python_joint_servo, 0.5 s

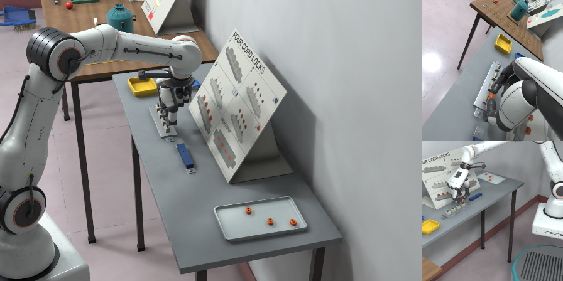R joints -11 21 94 17 63 -92, 616 219 42, -6 -9 -99, 36 93 -10, 4, tips 24 48 154, 26 84 156, 9 63 98, -14 58 87, -31 57 78. Torso joints 342. Base. Camera -268 -1226 1077, 49 68 -55, 82 -58 1
arm.servo_j([-0.197, 0.363, 1.633, 0.294, 1.095, -1.600])
arm.gripper.move(0.004)
arm.move_thumb(0.024, 0.048, 0.154)
arm.move_index(0.026, 0.084, 0.156)
arm.move_middle(0.009, 0.063, 0.098)
arm.move_ring(-0.014, 0.058, 0.087)
arm.move_little(-0.031, 0.057, 0.078)
torso.move(0.342)
base.move(0.000, 0.000, 0.000)

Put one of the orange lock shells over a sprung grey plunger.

arm.servo_j([-0.202, 0.368, 1.636, 0.289, 1.083, -1.592])
arm.gripper.move(0.001)
arm.move_thumb(0.025, 0.049, 0.153)
arm.move_index(0.026, 0.082, 0.155)
arm.move_middle(0.009, 0.062, 0.098)
arm.move_little(-0.030, 0.057, 0.078)
